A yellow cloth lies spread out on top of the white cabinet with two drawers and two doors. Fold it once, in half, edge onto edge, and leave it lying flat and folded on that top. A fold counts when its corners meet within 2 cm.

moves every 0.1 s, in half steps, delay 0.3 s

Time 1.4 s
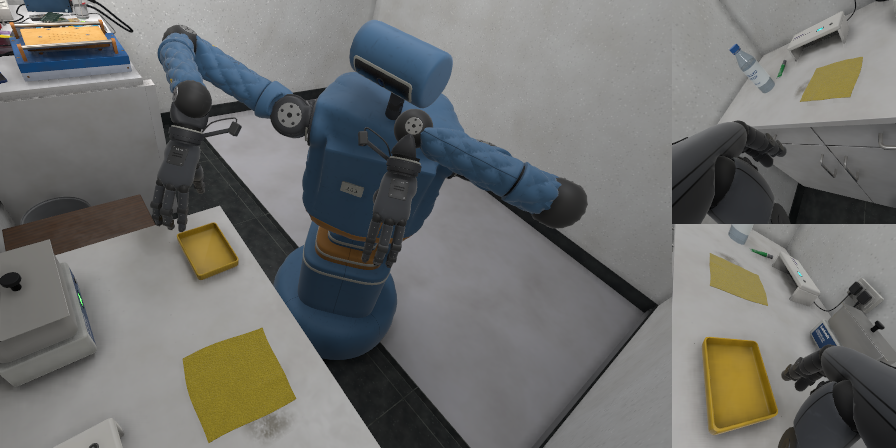C544 R438644395500600500484500401096t517487622i529606623m506607625r482607621e413599493 L536631376500600500516499599096t517513622i529394623m506393625r482393621e614594376

hold
R500500500
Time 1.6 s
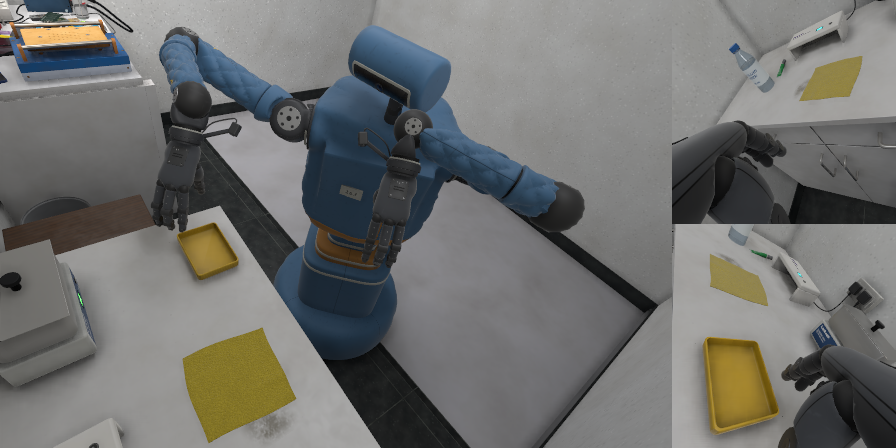C544 R438644396501600500484500401096t517487622i529606623m506607625r482607621e414599494 L536630377500600500516500599096t517513622i529394623m506393625r482393621e614594376

R506498492499498501500t500504501i500496501m500495500r500495500
R516498476499496501500t500510502i499490501m500489500r501490500
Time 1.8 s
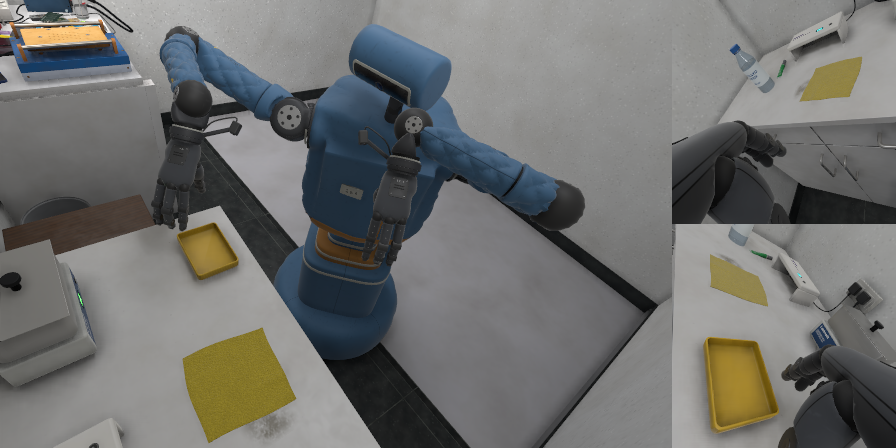C544 R438644396501600500484500401096t517487622i529606623m506607625r482607621e413599494 L536630377500600500516500599096t517513622i529394623m506393625r482393621e614594376

R522498462500494500500t500510501i499489501m500488500r501488500
R523498455500492500500t500512500i499488500m500488500r501489500e484512435
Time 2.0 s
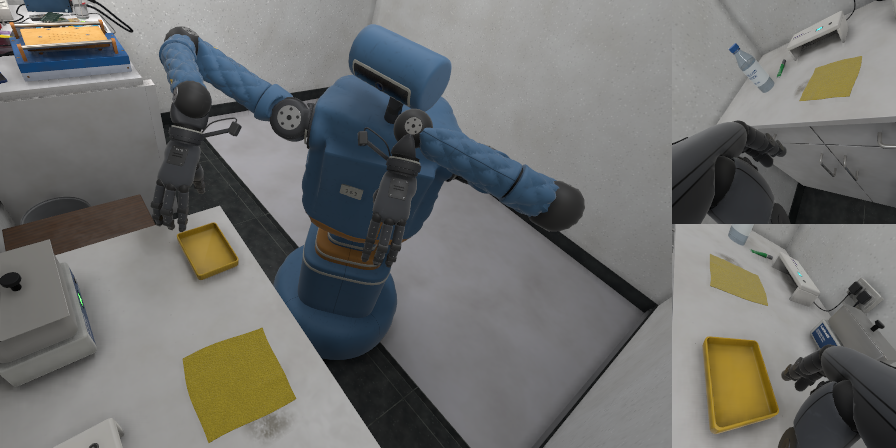C544 R438644395500600500484500401096t517488622i529605624m506606625r482605621e413600493 L536630377500600500516500599096t517513622i529394623m506393625r482393621e614594376

R522498457500492500500t500511500i499489500m500488500r501488500e502468448
R526498455499492499500t500512500i499489500m500488500r501488500e518436452
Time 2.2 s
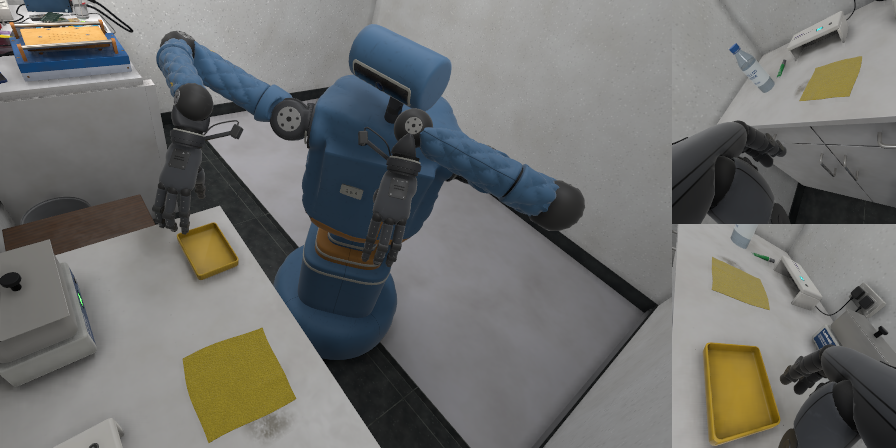C544 R440644391500600500487500401084t517496624i528596625m506597625r483597621e410603486 L536630376500600500516500599096t517513622i529394623m506393625r482393621e614594376

R533496443499490499500t500514500i499489500m500488500r501488500e524430438
R538498430499486499500t500512500i499489500m500488500r501488500e525440423
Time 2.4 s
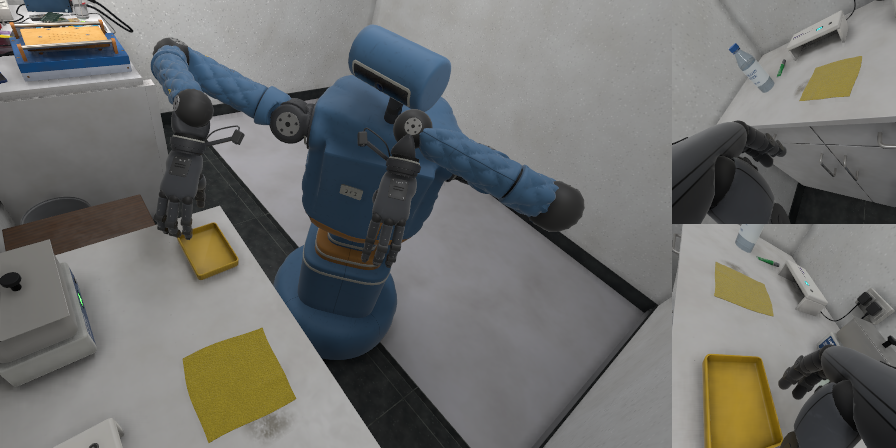C544 R442644386500600500489501401070t517503623i527589625m506590625r484590621e410600481 L536630376500600500516500599096t517513622i529394623m506393625r482393621e614594376

R541500424497486500500t500510500i499489500m500489500r501489500
R542500426496486499500t500507500i499495500m500495500r500495500 L501498501
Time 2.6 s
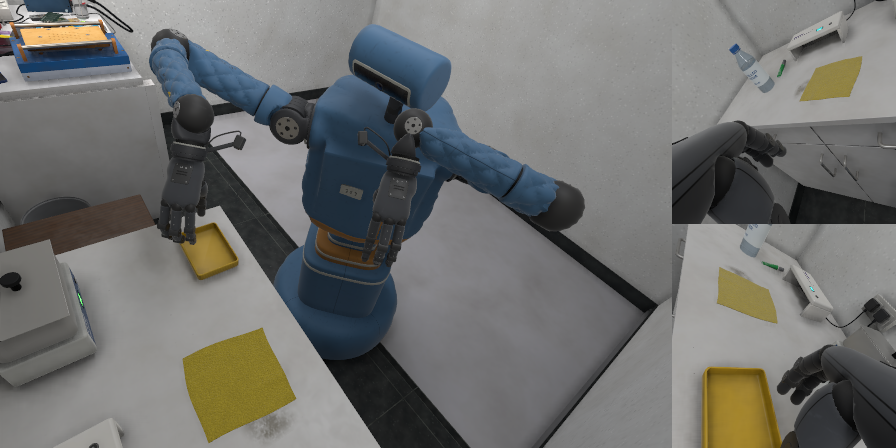C544 R445644380501600500493500400055t517511624i527582625m506582625r484582621e413592475 L536630377500600500516500599096t517513622i529394623m506393625r482393621e614594376

R542500426497486497500t500502500i500496500m500497500r500497500
R539500426499486499500t500503500
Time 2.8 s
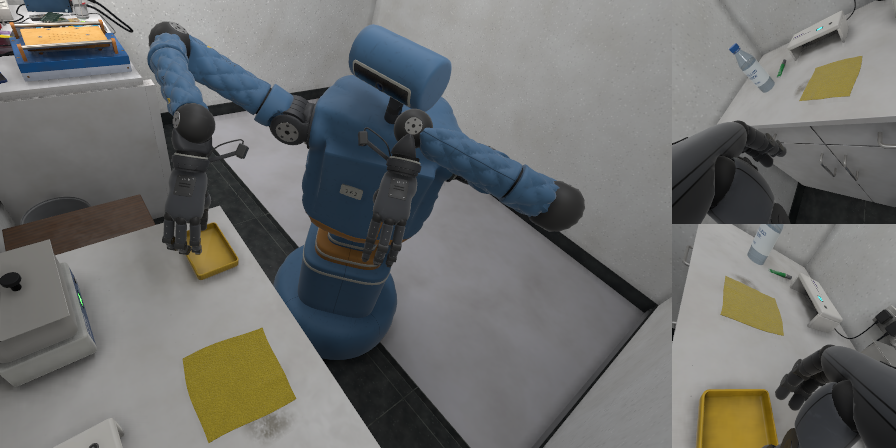C544 R449645371501600500498500400041t517518624i526575625m506574625r485574621e416586466 L536630376500600500516500599096t517513622i529394623m506393625r482393621e614594376

R541502424497484500500t500505499i500495499m500497499
R541502424497484500500t500502500i500499500m500499500
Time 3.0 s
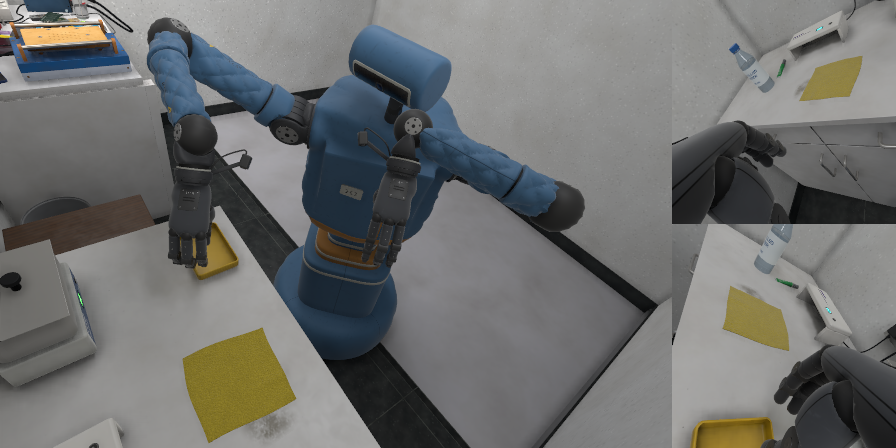C544 R454645363502600500504500400035t517521624i526572625m506572625r485572621e419583457 L536630376500600500516500599096t517513622i529394623m506393625r482393621e613594376

R541504424496484499500i500501500
R539504426496484499500
